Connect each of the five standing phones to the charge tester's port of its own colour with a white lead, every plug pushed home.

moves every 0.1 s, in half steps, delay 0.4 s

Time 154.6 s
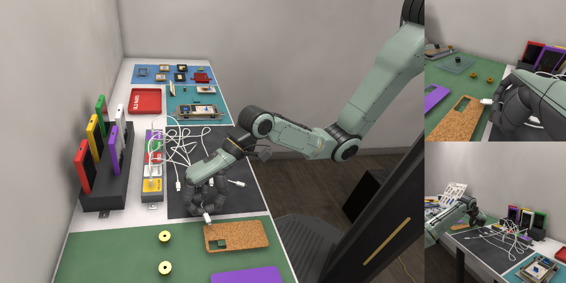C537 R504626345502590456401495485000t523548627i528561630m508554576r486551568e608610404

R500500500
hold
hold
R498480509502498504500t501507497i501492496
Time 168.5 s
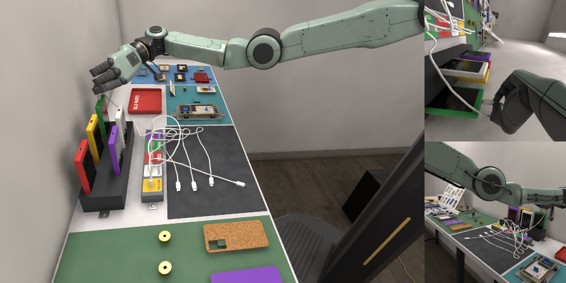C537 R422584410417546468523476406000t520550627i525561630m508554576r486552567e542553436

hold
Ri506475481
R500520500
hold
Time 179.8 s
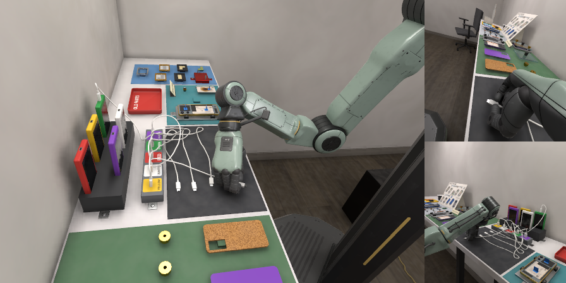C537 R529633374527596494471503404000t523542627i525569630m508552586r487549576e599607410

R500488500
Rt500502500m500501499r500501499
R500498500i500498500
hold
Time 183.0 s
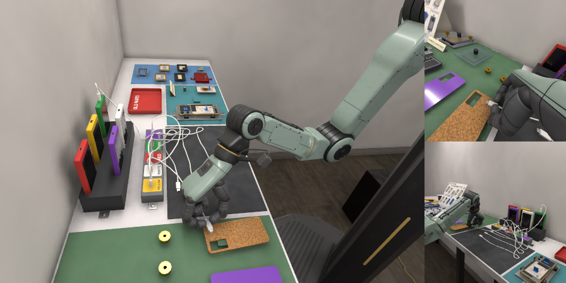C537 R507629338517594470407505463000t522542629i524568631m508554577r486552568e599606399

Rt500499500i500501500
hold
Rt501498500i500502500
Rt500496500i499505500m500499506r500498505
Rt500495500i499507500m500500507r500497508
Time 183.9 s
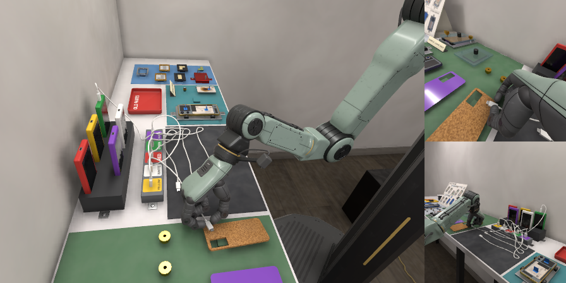C537 R507629338517594470407505463006t522538629i524574631m508553582r487549573e599606399

hold
Rr500500501
R500500500498500499500
R499500504493496502500
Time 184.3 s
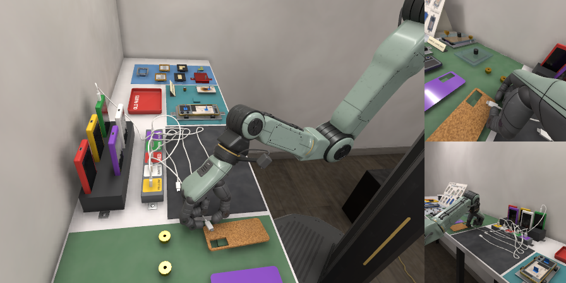C537 R507629338517594470407505463009t522536629i523576630m508552589r487548579e599606399

R495500512485492506500
R493502515482490506500
R493506512483490504500
R495508509489494504500
R496510505
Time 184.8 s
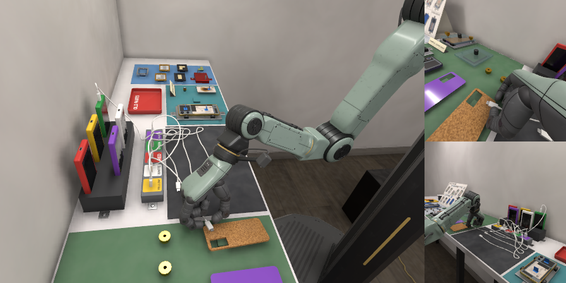C537 R507629338517593467408503461009t522536629i523576630m508552589r487548580e600607400

R500506500
hold
R500502500
hold
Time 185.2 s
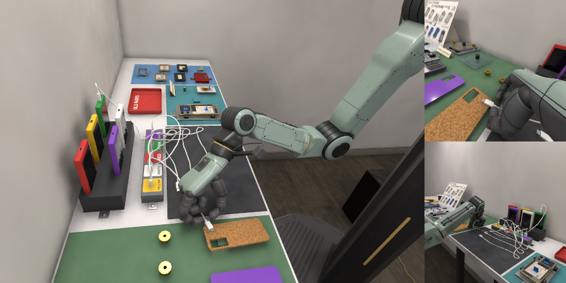C537 R505630340515590459410495456009t522536629i523576630m508552589r487548580e601608403

hold
hold
R502500501493500496500t500503499i501497500
R503502503487500494500t500505499i501495500
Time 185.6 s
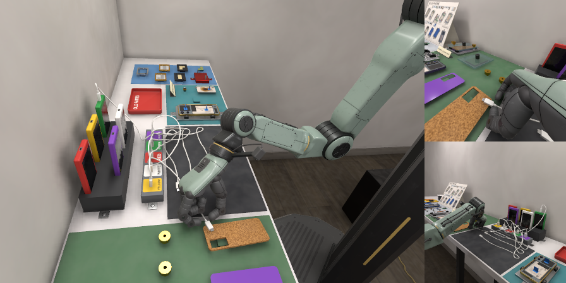C537 R505631340515590459410495456009t522536629i523576630m508552589r487548580e601608403

R502504504485500493500
R502504504485500493500i500495500
R500502503491500495500i500495500
Rt500501500i500495500
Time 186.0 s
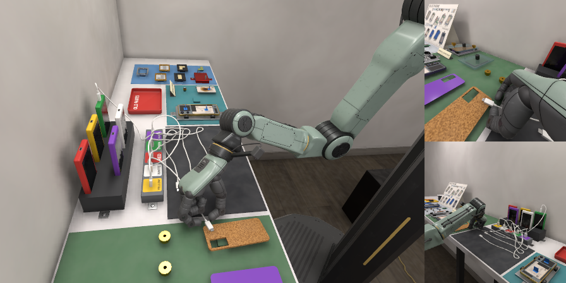C537 R506631340517587455410495456005t522538629i524573630m508552589r487548580e601608404

R500498500t500503500i501495500
Rt500504500i501495500
Rt500499500i500499500
Rt500502499i500498498r500500499
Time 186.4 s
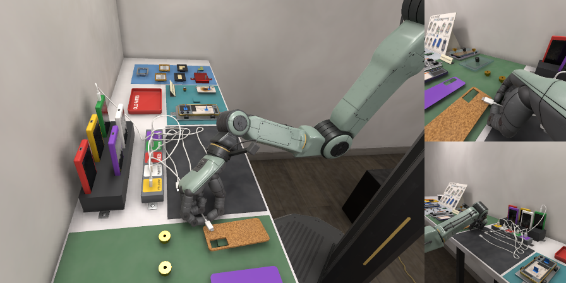C537 R506632340520583449410495457000t523541628i525568631m508552589r487548580e601608405

Rt501504498i501496497m500500497r500500497
Rt501506497i501495497m500500496r500500496
hold
Rt500507497i501494497m500500496r500500497
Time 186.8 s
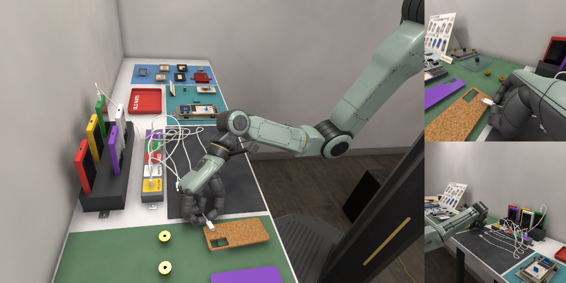C537 R506631340520583449410495457000t522542629i525566631m508552589r487548580e601608405

Rm500500496r500500497
Rm500500496r500500497
Rm500500496r500501497
Rt501508496i501492495m500500496r500501497
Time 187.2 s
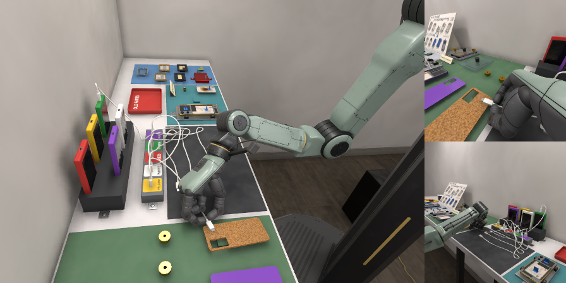C537 R506632340520583449410495457000t523542629i525566631m508552585r487548575e601608405

Rt502512494i502488493r500501497
Rt502513493i503487492m500501497r500501497
R500496500t502514493i503486492r500501498
R500494500m500501498r500501498
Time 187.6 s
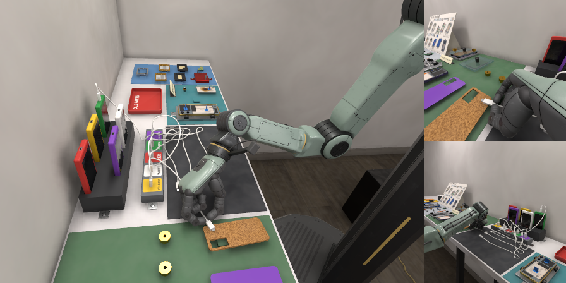C537 R506631340520583449410495457000t522542629i525566631m508552579r487549571e601608405

R500492500m500501499r500501499
R500492500r500501499
R500494500
R500496500
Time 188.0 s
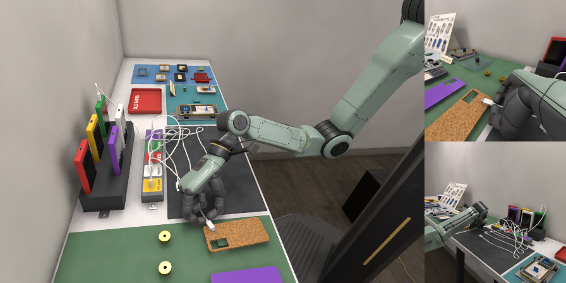C537 R506631340520584449410495457000t522542629i525566632m508553576r486551568e601608405

hold
hold
R500496500
R499480504500500503500t503519489i504482487
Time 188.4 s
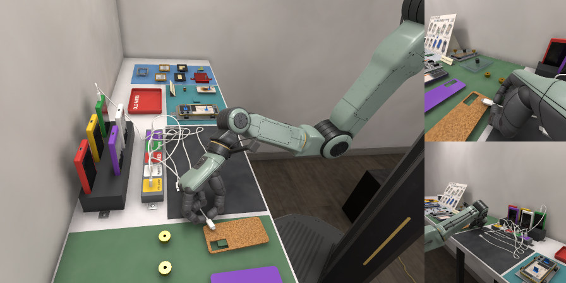C537 R506630340520584449410495457000t522542629i525566632m508554576r486552567e601608404

R494460511502498507500t503521488i504480486
R483436514509490518500
R472416516514482530500
R459410515519476539500
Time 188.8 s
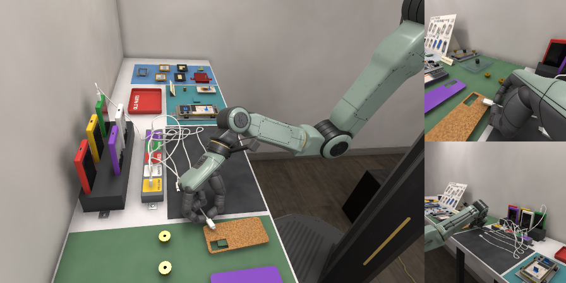C537 R506628341520584449410495457000t522542629i525566632m508554576r486552567e600608405

R450414513524474546500i504479485
R446420515526472550500
R445428517525470552500
R446436518525472552500
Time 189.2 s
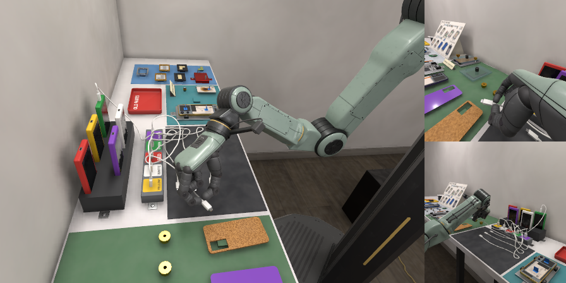C537 R499611344506591459419481445000t521543629i525566632m508554576r486552567e593605403

R448444519525472552500
R448450522525472552500
R448454525525472552500
R449458528525472552500
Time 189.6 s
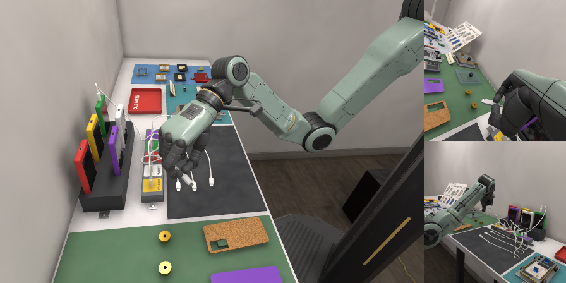C537 R486595349477594476443467424000t521543629i524566632m508554576r486552567e582599402

R449462533525472552500
R448468538525470552500
R449472541525472552500
R447480542523474550500
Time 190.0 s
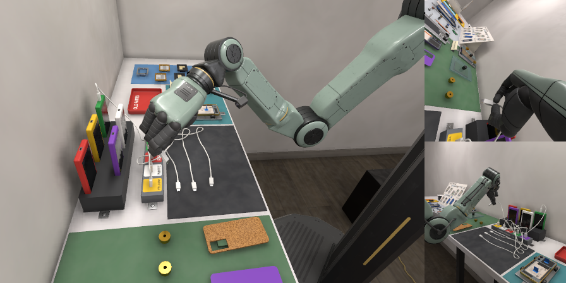C537 R473584355445582485475467409000t521543629i524566632m508554576r486552567e576596403

R446486544523474547500
R440498544521480538500
R433510541514486527500
R442518527507492514500
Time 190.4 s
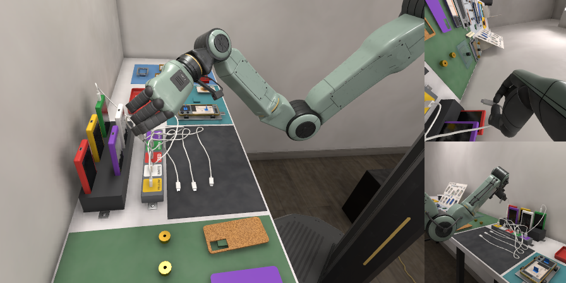C537 R460577363421559484506482402000t521543629i524566632m508554576r486552567e571593407

R459518513502498504500
R480514502
R496512499
hold
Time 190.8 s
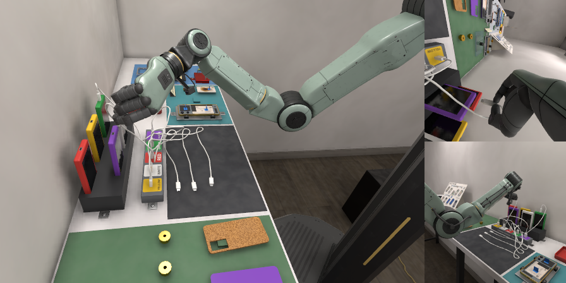C537 R446578371412543480520496402000t521543629i524566632m508554576r486552567e565588412

R500504500
R500504500
hold
hold
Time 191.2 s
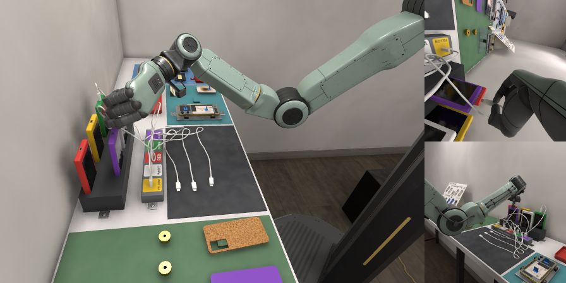C537 R444580372412543480520496402000t521543629i524566632m508554576r486552567e564587412

hold
R505506504490496502500t505524486i506476482
R506510508480492502500t505528483i506473479
R505510509486494501500t506528482i507472478
R502502504t505528482i507471477
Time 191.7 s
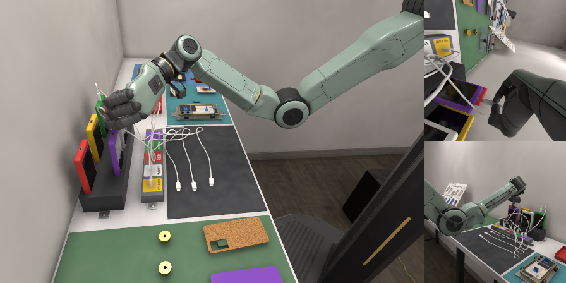C537 R443581372412543480520496402000t521543629i524566632m508554576r486552567e564587412

Rt505524485i507472476
R500500497t503519489i505477482m500500499
Rt503516492i505480486m500501498r500501498
Rt502512494i504484488m500501497
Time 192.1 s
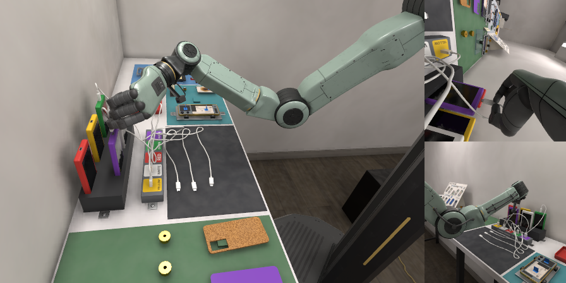C537 R445583373412540473524487404000t523550625i525563631m508554576r486552567e566589414

Rt501509496i503486490m500500499
Rm500500501r500500501
Rt502508497i503487491
R500496500t501506497i502489492m500500501
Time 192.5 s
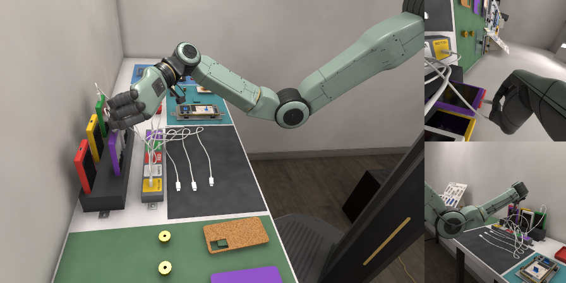C537 R444583372412540473524487404000t522550626i525563632m508555574r486552566e566589414

R502492501t501505498i502490493m500499501
R502492501t500504499i500491494
R500494500i498492494
Rt502504499i502493495
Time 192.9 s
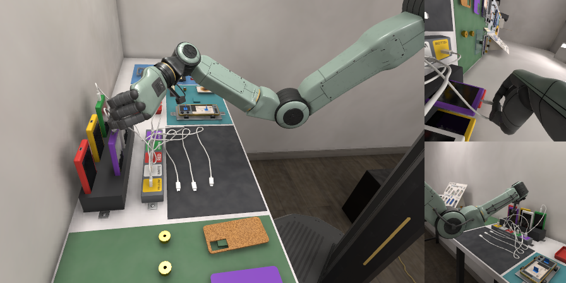C537 R444583372412540473524487404000t522550627i525563632m508555574r486552567e566589414

hold
hold
R518488497
R538478492498502496500
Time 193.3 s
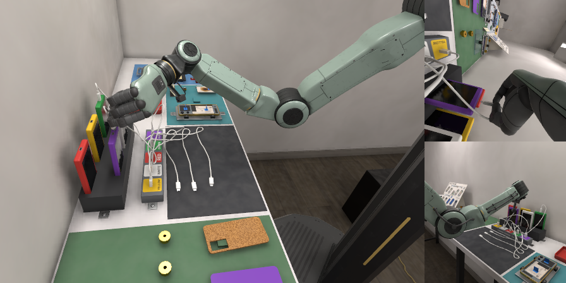C537 R445581372412540473524487404000t521548628i525563633m508554575r486552567e565588414

R551480479491512485500
R555488468483524473500t501505498i501491494
R555496462478530467500t501504498i501493494
R551506459478532464500t501505498i501492494
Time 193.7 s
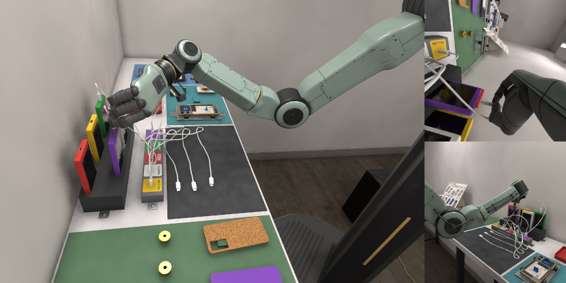C537 R447579372412540473524487404000t522548628i526563633m508554575r486552567e567590414

R547512461478532464500t502507497i502490493
R546518463476532463500t502508497i502489493
R548524464476534463500t501509496i501488492
R551530467475536461500t500510495i498488491
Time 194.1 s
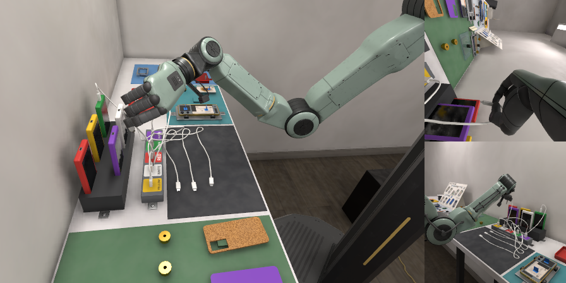C537 R459578365418555482501472404000t522548627i526563632m508554575r486552567e577597408

R552534468475536458500
R555540468475536458500i500487491
R557546469473538457500t502510495
R560554471473540454500
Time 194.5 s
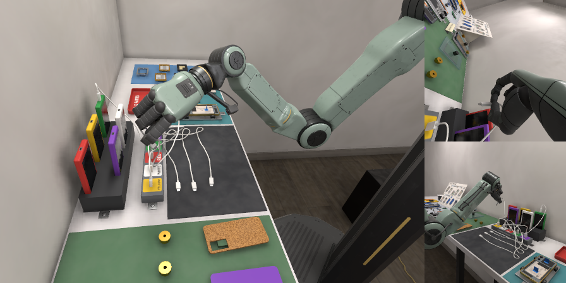C537 R472585357436576491463459417000t523548628i528562632m508554575r486552567e585601403

R563562474473540454500
R563572477473540454500
R562582478474538456500
R555588480476532463500
